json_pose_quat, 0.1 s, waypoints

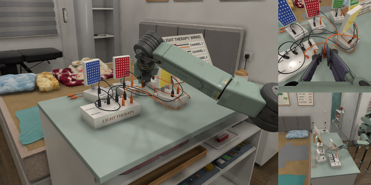R 787 390 1004, 63 -41 -66, -53 -85 3, 10. Base. Camera 135 907 1272, 74 -57 -36, -61 -80 1
{"arm": {"position": [0.787, 0.390, 1.004], "rotation": [0.125, 0.877, -0.246, 0.393], "gripper": 0.010}, "base": [0.000, 0.000, 0.000]}

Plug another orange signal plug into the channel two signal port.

{"arm": {"position": [0.838, 0.489, 0.975], "rotation": [0.091, 0.846, -0.125, 0.510], "gripper": 0.000}}
